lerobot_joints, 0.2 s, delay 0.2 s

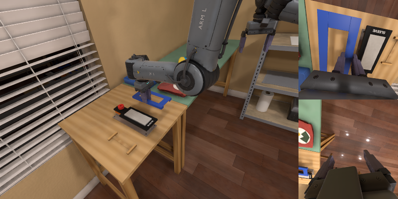R joints 20 -8 -36 89 16 -110 21, 463 17 298, 0 0 -100, 0 -100 0, 94. L joints -4 3 56 86 -56 -84 64, 262 527 117, 0 0 -100, -91 42 0, 23. Torso joints 757. Base. Camera -341 304 575, 77 27 -58, 24 -96 -12
{"right_j1.pos": 19.8, "right_j2.pos": -7.9, "right_j3.pos": -36.4, "right_j4.pos": 88.9, "right_j5.pos": 16.3, "right_j6.pos": -110.2, "right_j7.pos": 21.4, "right_grip.pos": 100, "left_j1.pos": -4.2, "left_j2.pos": 3.0, "left_j3.pos": 56.5, "left_j4.pos": 86.4, "left_j5.pos": -55.7, "left_j6.pos": -83.8, "left_j7.pos": 64.1, "left_grip.pos": 25, "t1.pos": 757.4, "forward.pos": 0.0, "left.pos": 0.0, "turn_left.pos": 0.0}

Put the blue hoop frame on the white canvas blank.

{"right_j1.pos": 19.8, "right_j2.pos": -7.9, "right_j3.pos": -36.4, "right_j4.pos": 88.9, "right_j5.pos": 16.3, "right_j6.pos": -110.2, "right_j7.pos": 21.4, "right_grip.pos": 100, "left_j1.pos": -6.8, "left_j2.pos": 3.1, "left_j3.pos": 69.9, "left_j4.pos": 86.1, "left_j5.pos": -65.4, "left_j6.pos": -81.9, "left_j7.pos": 60.5, "left_grip.pos": 13, "t1.pos": 757.0, "forward.pos": 0.0, "left.pos": 0.0, "turn_left.pos": 0.0}
